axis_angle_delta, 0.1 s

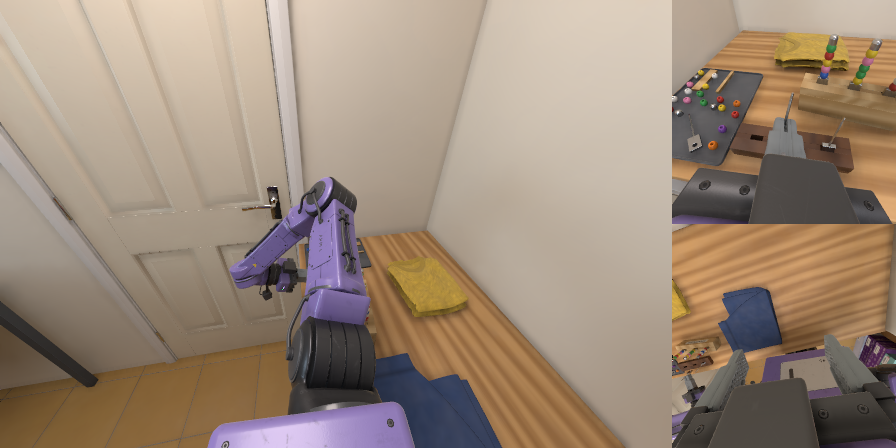R 355 46 496, 0 0 -100, 0 -100 0, 94. L 43 614 92, 90 21 -39, 15 -97 -16, 2. Base. Head 84 33. Camera 59 89 636, 9 83 -55, 99 -10 0

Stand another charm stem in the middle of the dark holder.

right position: 0.0 0.0 0.0
left position: 1.3 -1.0 -1.0; rotation: -0.07 -0.67 -0.74 6.7; gripper: 0.0
base: 0.0 0.0 0.0
